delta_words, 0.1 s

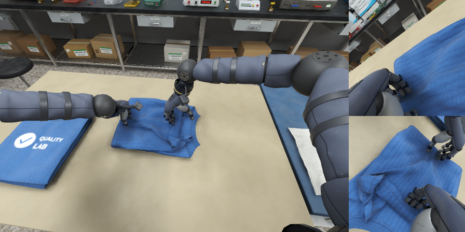R 30 491 412, 42 91 -5, -90 42 9, 71, tips 15 4 124, 21 89 125, 4 89 125, -12 90 122, -27 89 109. L -210 524 439, 0 100 1, 6 1 -100, 33, tips 16 -22 124, 21 -70 125, 4 -71 125, -12 -65 122, -27 -67 109. Base. Head -7 49. Camera 544, 0 75 66, 100 0 0

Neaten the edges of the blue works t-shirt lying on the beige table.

R left 5 up 7 close 19t500513500i500487500m500488500r500488500l499490500 L right 0 open 1t500499500i500499500m500500500r500498500l500498500 B500500500 E500500
